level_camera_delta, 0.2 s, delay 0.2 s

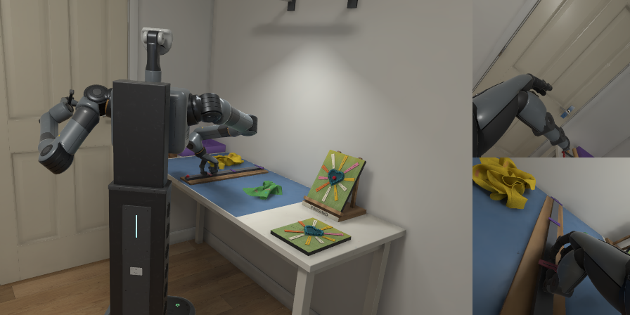R -95 658 2001, 2 100 1, 92 -2 38, 11, tips 17 27 107, 26 66 109, 6 44 75, -13 40 67. L -727 301 1855, 42 12 90, 89 11 -44, 96, tips 17 13 122, 29 -106 123, 6 -107 125, -18 -107 121. Camera 683, 2 27 96, 100 -8 0

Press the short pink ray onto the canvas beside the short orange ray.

R501504500500500500494t500504501i500495501m500500500r500500500 L501500501500500500500
